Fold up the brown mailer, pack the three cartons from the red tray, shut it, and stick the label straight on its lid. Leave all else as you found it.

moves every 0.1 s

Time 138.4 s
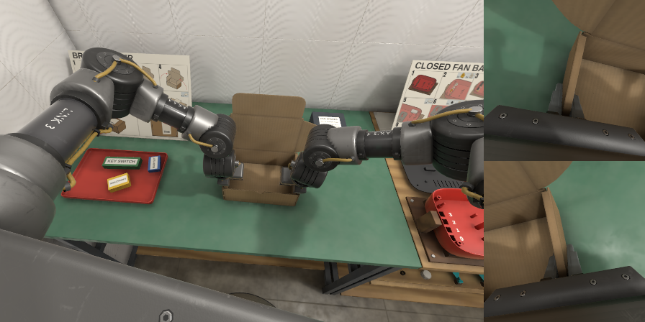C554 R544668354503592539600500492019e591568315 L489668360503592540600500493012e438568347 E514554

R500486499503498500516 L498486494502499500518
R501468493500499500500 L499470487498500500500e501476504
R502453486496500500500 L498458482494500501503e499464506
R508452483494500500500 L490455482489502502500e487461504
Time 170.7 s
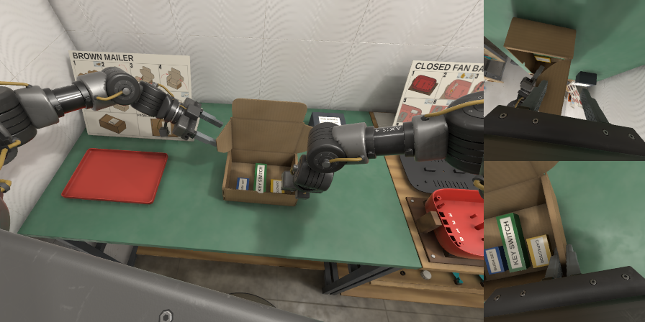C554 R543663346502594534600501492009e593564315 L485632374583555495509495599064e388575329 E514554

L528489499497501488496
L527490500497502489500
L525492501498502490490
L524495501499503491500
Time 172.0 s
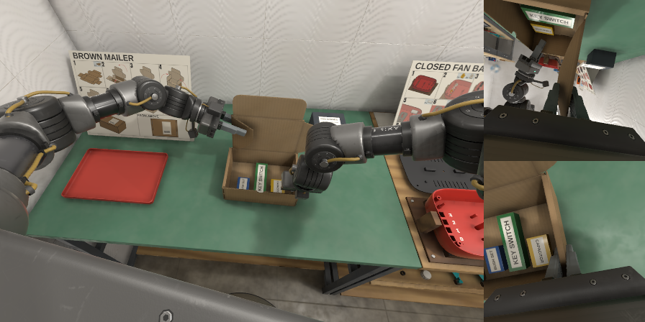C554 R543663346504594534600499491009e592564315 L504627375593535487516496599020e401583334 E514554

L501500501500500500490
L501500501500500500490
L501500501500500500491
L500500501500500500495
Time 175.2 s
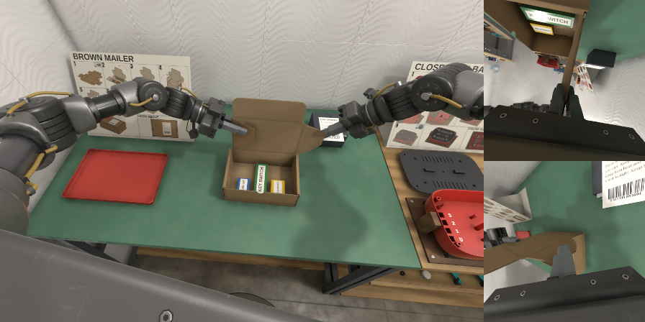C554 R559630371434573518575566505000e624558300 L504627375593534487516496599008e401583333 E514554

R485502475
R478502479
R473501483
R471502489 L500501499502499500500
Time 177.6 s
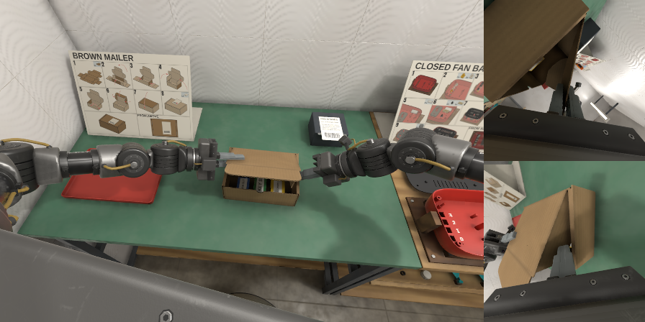C554 R542647347431570518571570507000e630574292 L502638355595525517512417555008e384595316 E514554

R510482494497503494500
R518464487494505487500
R514450483493504484500
R503450480492502485500e495447514
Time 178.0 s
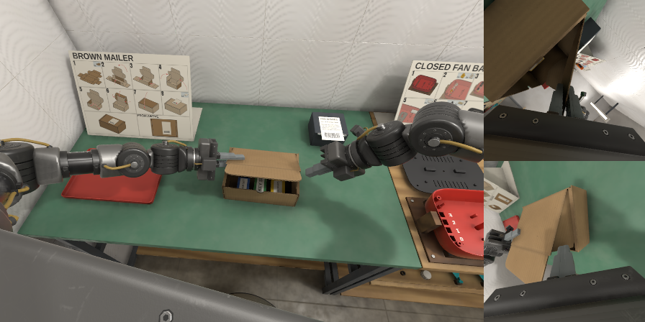C554 R546633342443581516582558498000e632562293 L502639355595525517512417555008e384595316 E514554

R491452482492502486500e485447521
R483457485492501486500
R471468488493501486500
R461478493494501487500
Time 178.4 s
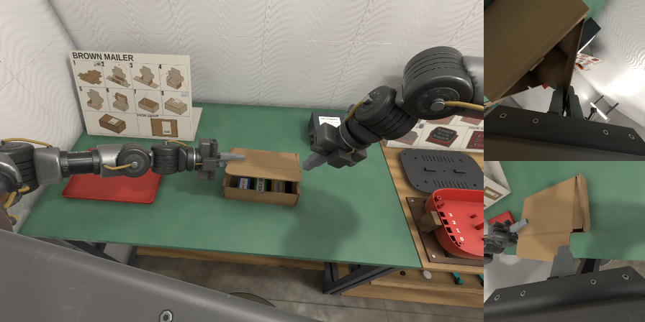C554 R538618336460591509591541492000e623543302 L502638355595525517512417555008e384595316 E514554

R452488496495500488500
R448494500495500489500
R448501502496500490500
R450508503497500492500
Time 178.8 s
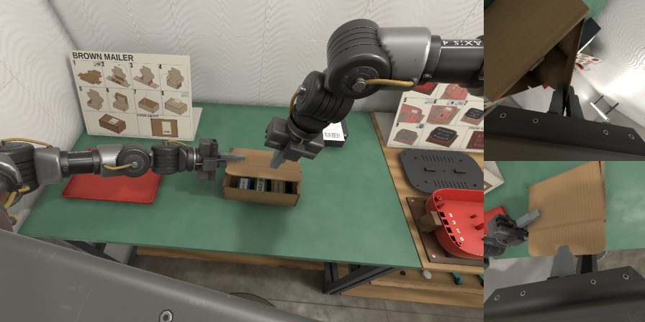C554 R518616335474596503596527490000e597536314 L502638355595525517512417555008e385595316 E514554

R456515505498500493500
R461520506499500495500
R476522501500500497500
R490521495e489512503
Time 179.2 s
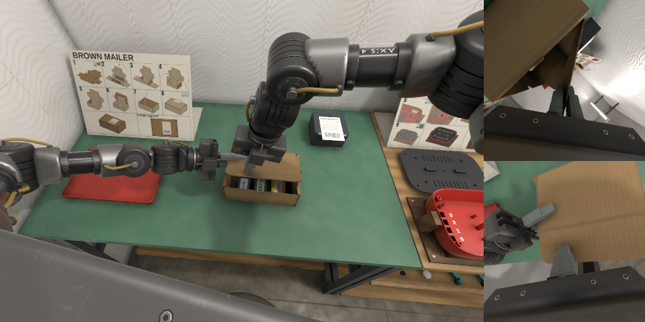C554 R505624336480598502597520489000e576539319 L502638355595525517512417555008e385595316 E514554

R500520492e499511501
R501520493
R501522495
R500522498
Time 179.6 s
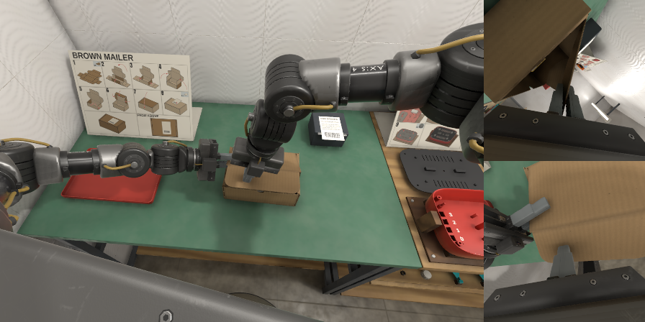C554 R504631334480598502597521489000e575544319 L502639355595526517513417554008e385595316 E514554

R501522502502500500500
R501524505504500500500
R502522511505500499500
R503520514504500499500 L500498500499500499500
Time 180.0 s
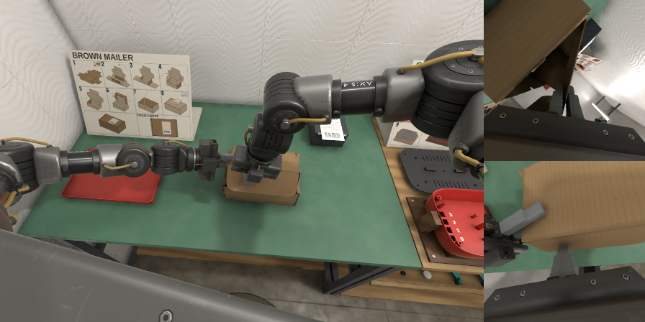C554 R504639337480598507597520491000e574549320 L502639355595526517513417554008e385595316 E514554

R503516517504500499500 L500498500500500499500
R503511517505500500500 L500502497502500499500
R502508509 L500506494506500498500
R501508500 L500511492511501498500
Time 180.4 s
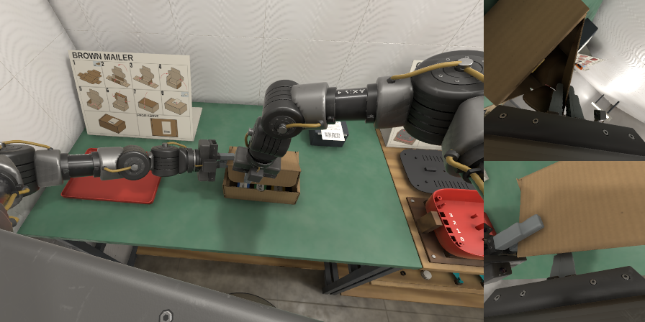C554 R505644341480597511598521492000e573552319 L502639355595523520511414549008e385596315 E514554

R501507496 L500514491514501498500e502510493
R502504495501501499500 L499515491514501498500
R510486495500501496500 L499510493509501499500
R518470497500501493500
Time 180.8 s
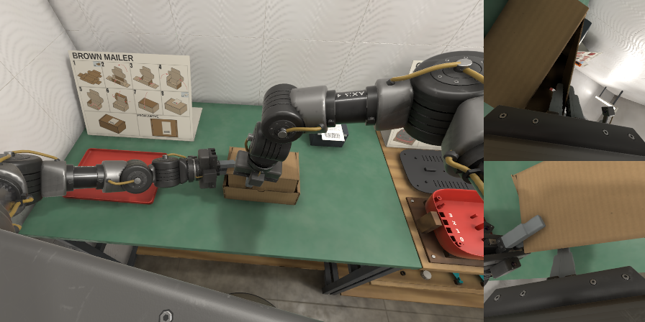C554 R507642338484598512598517491000e573553319 L502644353596518523509407535008e386600312 E514554

R521472514499501491500
R519489528497501491500
R512502526497501493500
R505508512
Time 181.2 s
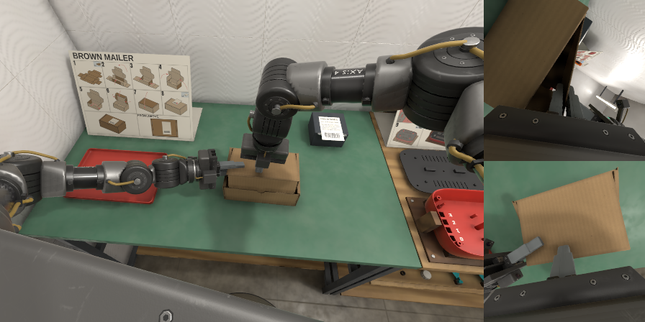C554 R513638347494599509599507489000e570545320 L502644353596518522509407535008e386600312 E514554

R501507501
hold
L500502500
hold
hold
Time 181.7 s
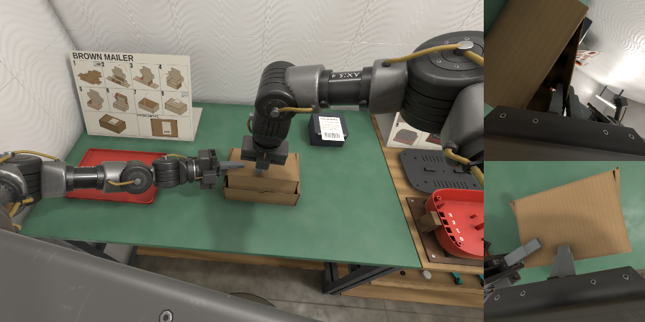C554 R513640347494599509599506490000e569547320 L502644353596518522509407535008e385600312 E514554

R500500502 L500502500500500501509
R501501502500499501500 L498502500
L486500497
L472495494
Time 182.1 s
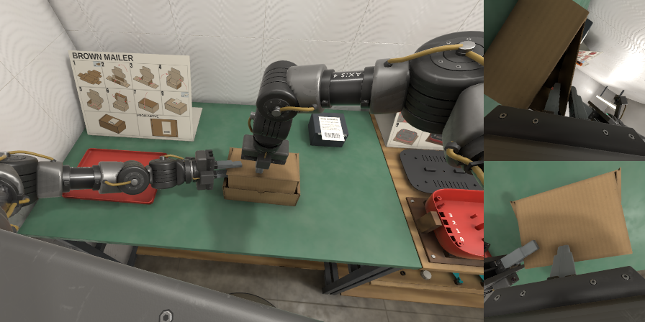C554 R513640347493599509599508490000e569547319 L498644352596518522510407535017e384599311 E514554

L458491491
R500502499 L453490491500500500497
R499505498 L463493495501502504500
R499508497 L479495501502503509497
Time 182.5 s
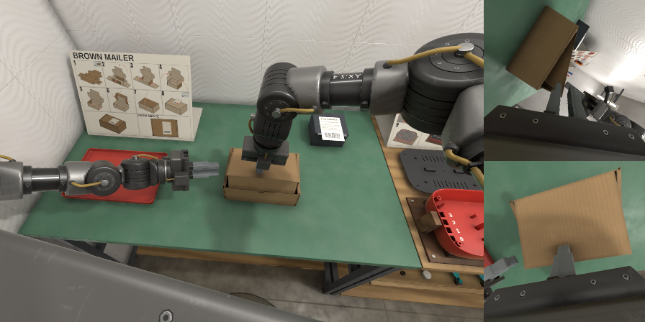C554 R514641347494599509599507490000e570547320 L483641349595522521514407534012e373591305 E514554

R500512497 L490496505502504512500
R500516496 L492497506502504512500
R500519496e496510501 L491498505503504512500
R500518497 L490497505503504512496
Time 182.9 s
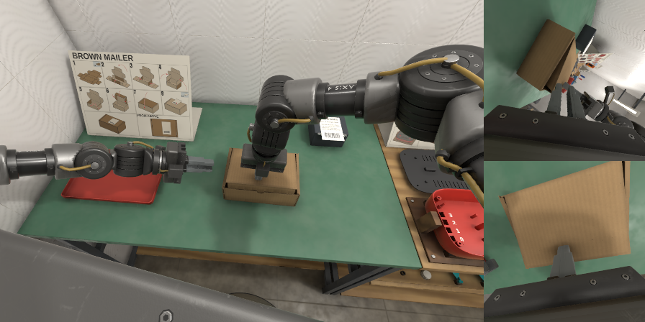C554 R513647345494599509599507490000e569551320 L479639351591537517531410530006e369583307 E514554

R500515498 L490497505503503512500
R500513499 L490497505502503512500
R500510499 L491497505502504512500
R500508500 L490496506503504512494
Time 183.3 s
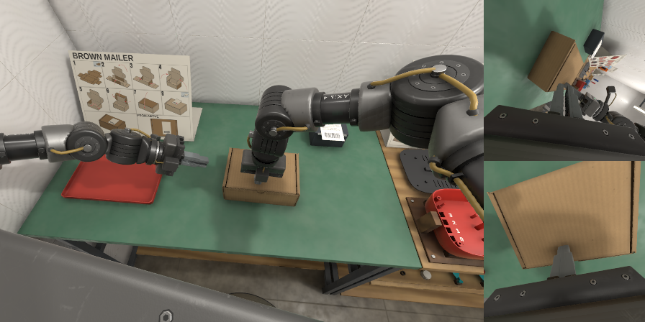C554 R513652345494599509599507490000e568554320 L475638353585551514547415525000e369577309 E514554

R500505500 L490497505503504512500
R500503500 L490497504502503511500
L494497503501502507500
hold
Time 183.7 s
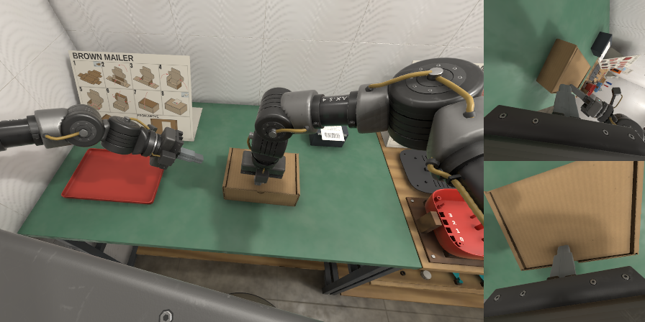C554 R513653345494599509599507490000e568555320 L471637354578561513558421521000e369572312 E514554

hold
hold
R507485498502503503500
R514471497505506507510
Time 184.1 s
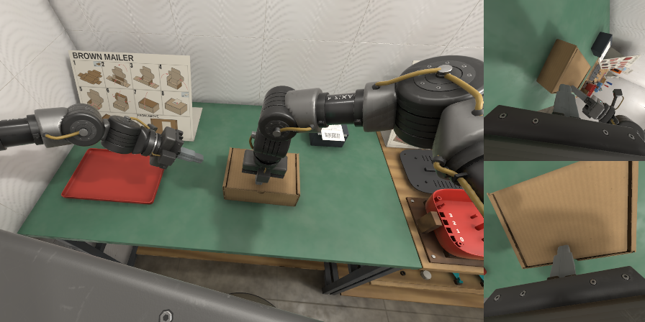C554 R515649344492599511599510488000e571554319 L472637354578561513558421521000e369572312 E514554

R520468499511512516509 L503500500500500501500
R521474502516518525513 L507499500500501503500
R524480504518522530500 L514499502501503506500
R527482507519523531518 L521498504501504509500e522495525
